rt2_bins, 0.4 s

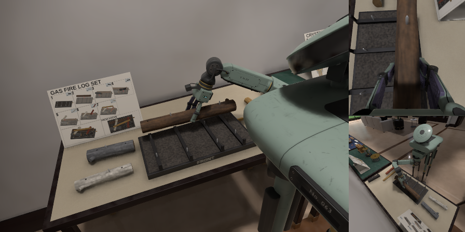R 677 154 118, 4 47 -88, 100 -7 0, 53. Base. Camera -142 404 711, 81 -17 -57, -28 -95 -12

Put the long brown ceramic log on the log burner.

0 127 129 118 129 130 139 171 128 128 128
